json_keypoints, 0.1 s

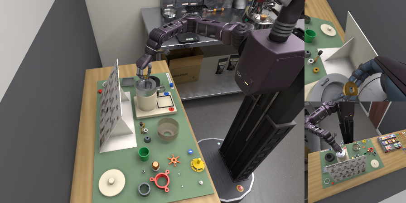R 517 -211 1060, -1 0 -100, 86 50 0, 23, tips 14 20 105, 21 56 105, 5 56 105, -8 35 50, -18 34 45. Base. Camera 595 539 1665, -10 -68 -73, -99 17 -2
{"arm": {"points": [517.8, -211.1, 1180.2, 498.4, -221.9, 1060.3, 535.9, -200.0, 1060.1], "thumb": [13.9, 20.2, 104.8], "index": [20.5, 56.1, 105.3], "middle": [5.2, 56.2, 105.4], "ring": [-8.3, 34.8, 49.6], "little": [-18.0, 33.7, 45.1]}, "base": [0.0, 0.0, 0.000]}

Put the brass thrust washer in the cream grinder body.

{"arm": {"points": [517.2, -210.7, 1176.0, 504.1, -218.4, 1056.1, 529.1, -203.9, 1056.0], "thumb": [14.7, 27.2, 103.6], "index": [19.3, 52.0, 104.6], "middle": [5.2, 52.9, 104.5], "ring": [-8.3, 34.9, 49.3], "little": [-17.6, 33.1, 45.5]}, "base": [-0.1, 0.1, 0.000]}
